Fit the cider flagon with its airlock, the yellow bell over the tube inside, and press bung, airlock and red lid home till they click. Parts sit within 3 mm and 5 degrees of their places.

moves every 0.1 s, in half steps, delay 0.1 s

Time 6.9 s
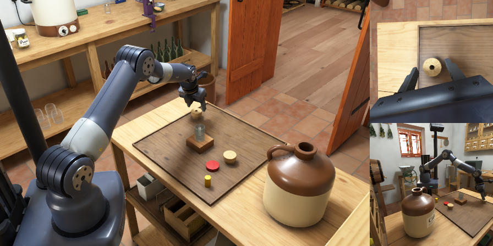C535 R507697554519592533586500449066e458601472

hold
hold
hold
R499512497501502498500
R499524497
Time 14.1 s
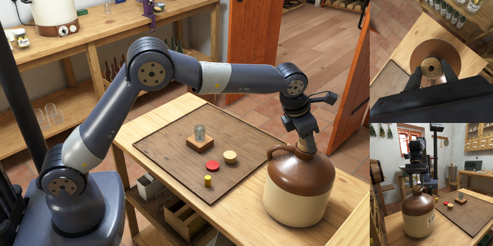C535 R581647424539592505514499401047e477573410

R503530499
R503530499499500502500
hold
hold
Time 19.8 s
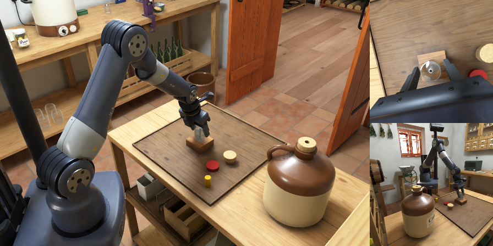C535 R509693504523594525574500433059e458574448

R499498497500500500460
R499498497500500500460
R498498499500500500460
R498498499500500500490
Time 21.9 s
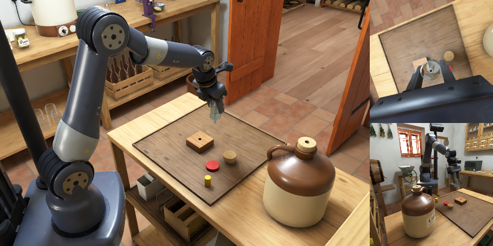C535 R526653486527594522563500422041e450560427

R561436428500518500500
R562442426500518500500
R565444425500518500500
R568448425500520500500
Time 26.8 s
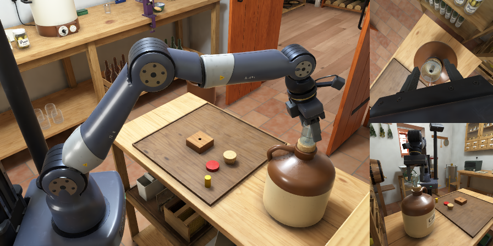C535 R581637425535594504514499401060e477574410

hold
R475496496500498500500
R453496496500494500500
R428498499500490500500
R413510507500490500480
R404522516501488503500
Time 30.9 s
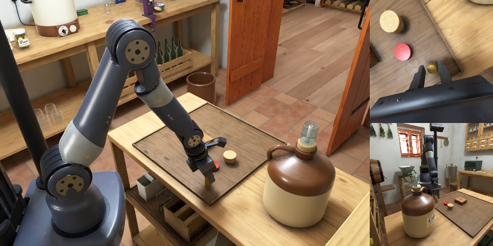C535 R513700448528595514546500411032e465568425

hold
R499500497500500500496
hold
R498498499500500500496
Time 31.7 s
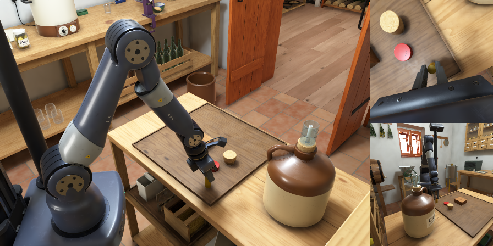C535 R513700448527595514546500411021e465568425

hold
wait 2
R500478500
R503454499
R507432495501502498500
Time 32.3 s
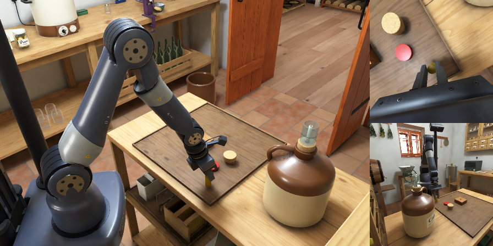C535 R513696448528595514546500411021e462565423

R515420492
R525408490502504501500
R531402489
R539402486500504500500
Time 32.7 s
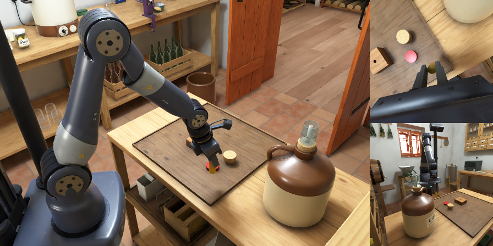C535 R518677446528595514544500410021e450558416

R544404484500506500500
R548408482500508500500
R550408481500508500500
R555412481500508500500
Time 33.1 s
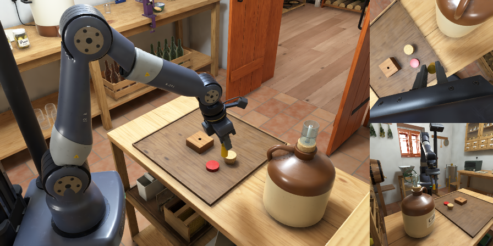C535 R529656443529595512539500408021e445555411

R557414480500508500500
R563414478500508500500
R564418476500508500500
R569422475500510500500
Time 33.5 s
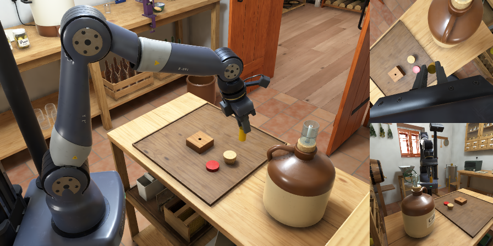C535 R542638438529595510533500406021e448556410

R572424474500510500500
R574430473498510499500
R578432470499510497500
R583442468501512498500
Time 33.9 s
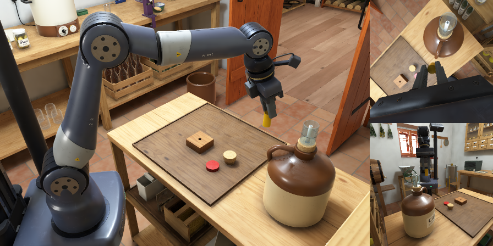C535 R558622432530595508525500403021e458560410

R586452468501512498500
R584470471500512500500
R574486473500510500500
R558500478499508497500
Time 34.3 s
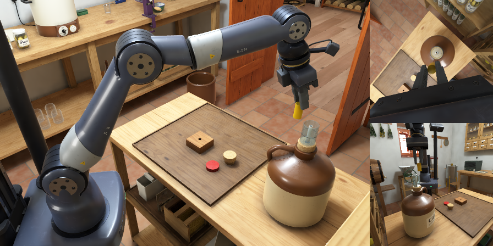C535 R576615426530595505517500401021e476572410

R539508484499506497500
R518506491
hold
R498498499
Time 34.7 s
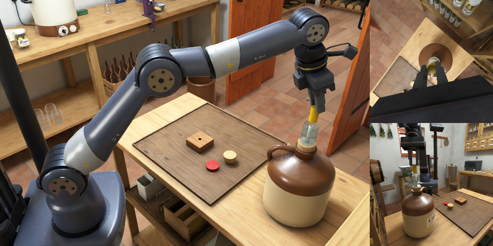C535 R582617424531595504514500401021e481577410

hold
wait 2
R498510499
R497522501
R497528501
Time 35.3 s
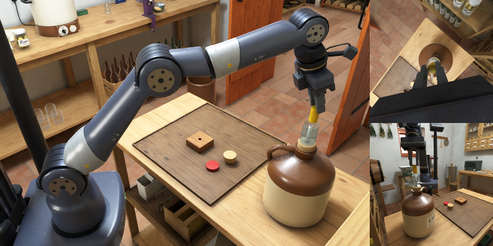C535 R582619424531595504514500401021e481577410

R496528500
R496528498
R498528499
R498524499
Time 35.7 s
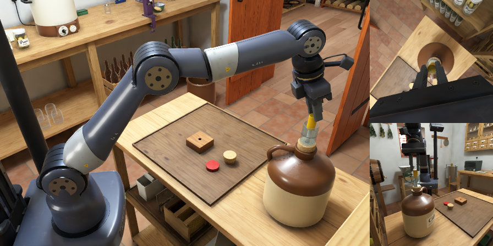C535 R581625425531595504514500401021e480576410

R496520498
R496508498
R496500498500500500515
hold
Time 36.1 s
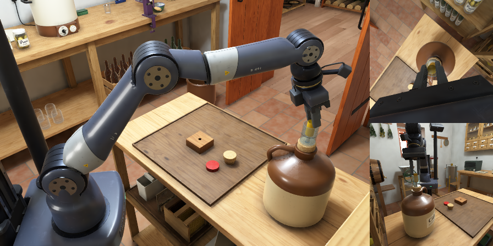C535 R581629425531595504514500401021e479576410

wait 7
R496498498
hold
hold
hold
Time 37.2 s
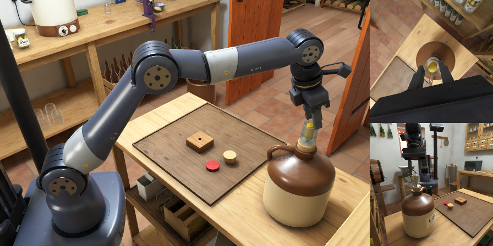C535 R581629425531595504514500401036e479576410

R484486510500498500530
R467476521500494500500
R448474536501490498500
R435484548500486500500
R424502558500484500500
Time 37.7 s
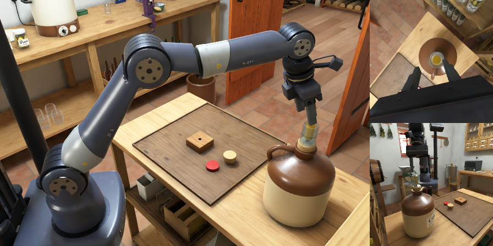C535 R574625430531595506520500402064e470568412

R418522559500484500500
R419538557500484500500
R422548557501484498500
R427556550503484499500
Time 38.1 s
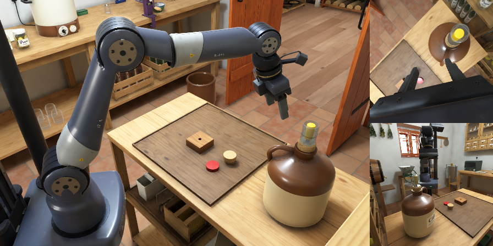C535 R557631443530595509532499405066e457561414

R430564550502484501500
R436568546500486500500
R437574544500488500500
R438578542502488501500
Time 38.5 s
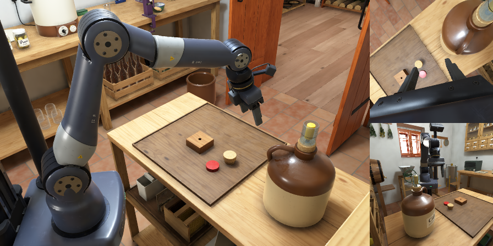C535 R542645454530595513542499409066e452558416

R443580541502488501500
R447582538500488500500
R448586536500490500500
R451588534500490500500
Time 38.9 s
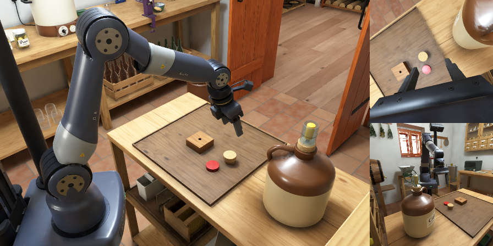C535 R530663463528595516550500413066e453560421

R455588531500490500500
R460590527502492501500
R464592522502494501500
R471590517500494500500
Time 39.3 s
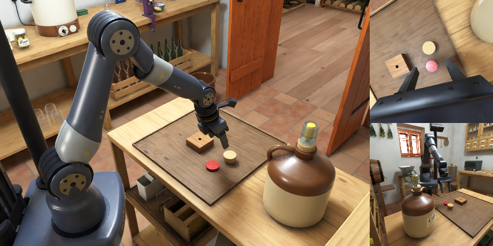C535 R521683470527595518555500417066e459566430

R480576512501496498500
R490560506
R495544502
R496522498
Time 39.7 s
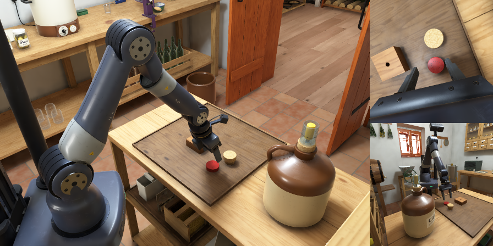C535 R518699473527594519557500418066e465572436

R496506498500498500500
R499498497
R499498497500500500500
hold
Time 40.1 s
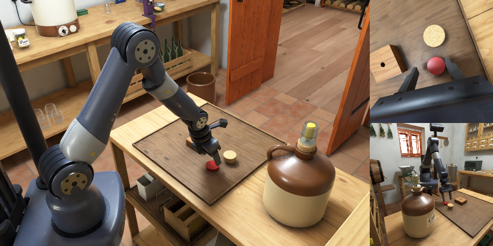C535 R518701473527594519558500419066e466573436

hold
R504506493
R506514488
R506520488
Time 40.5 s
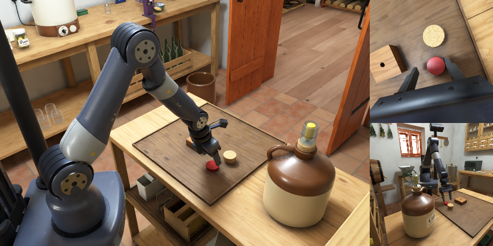C535 R518702472527594519558500418066e467574436

R502524492
R500522496
R499516497
R498508499
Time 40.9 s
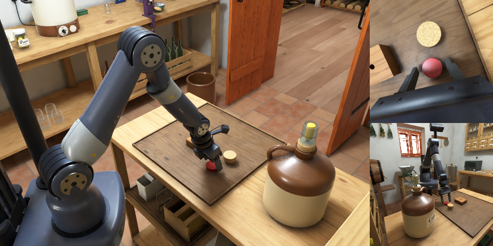C535 R519707471527594519558500418066e470577437

hold
hold
R499498497500500500460
R499498497500500500460
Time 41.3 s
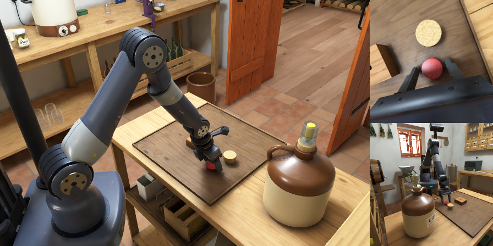C535 R519707471527594519558500418066e470577438

R499498497500500500460
R498498499500500500460
R498498499500500500490
R500500500500500500490
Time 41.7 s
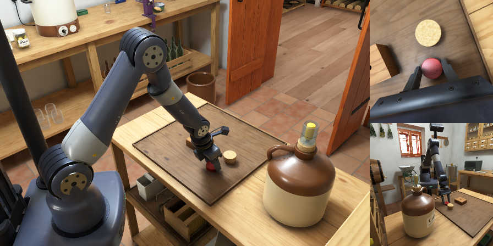C535 R519707471527595519558500418049e470577438

R501500498500500500490
R499498497
hold
hold
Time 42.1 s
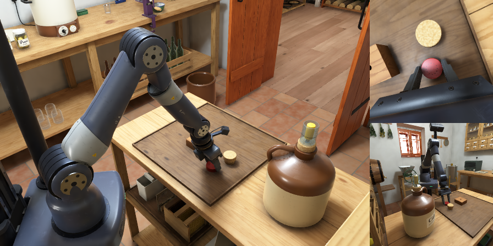C535 R519707471527595519558500418048e470577438

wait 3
R499478497
R502452496
R507428490500502500500
R514412487502504501500
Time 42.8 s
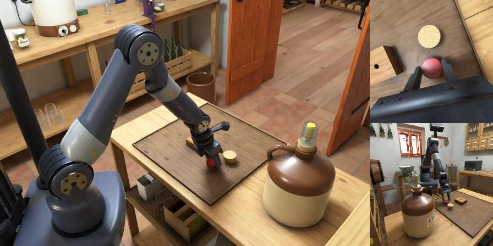C535 R520698470527595518557500418048e466572434

R523404481502506501500
R531400475500506500500
R537398472500508500500
R539400468500508500500
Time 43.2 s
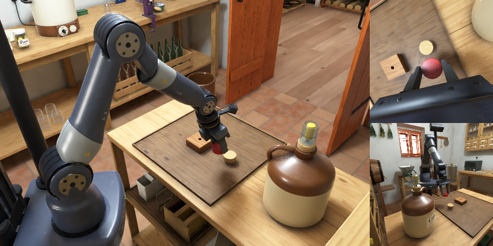C535 R526677466528594518553500415048e457563425

R542402465500510500500
R546406463500510500500
R551410461500510500500
R554410460500512500500
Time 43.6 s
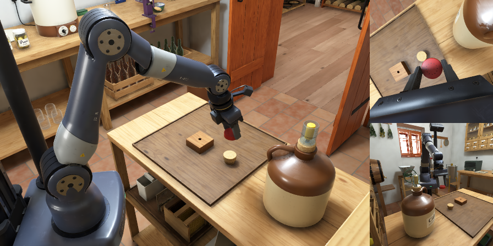C535 R536657458529595516547501412048e453559418

R555414458498512499500
R558414453499512497500
R560418452500514500500
R563422451500514500500
